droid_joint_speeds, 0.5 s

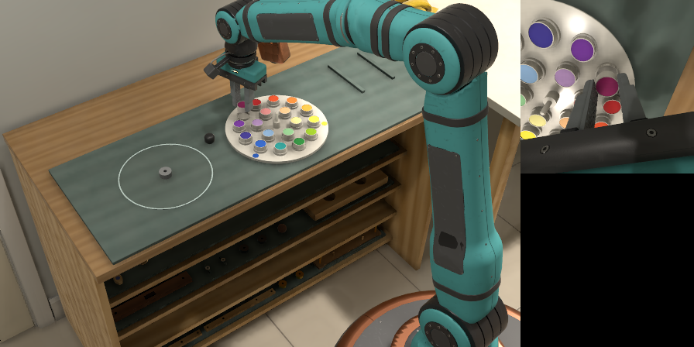R joints -20 10 104 0 66 79, 689 231 61, 0 0 -100, 85 52 0, 25. Camera -590 687 1123, 68 -26 -69, -38 -93 -2

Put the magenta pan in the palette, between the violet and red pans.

[0.00, 0.02, 0.04, 0.00, -0.07, 0.00, 0.86]
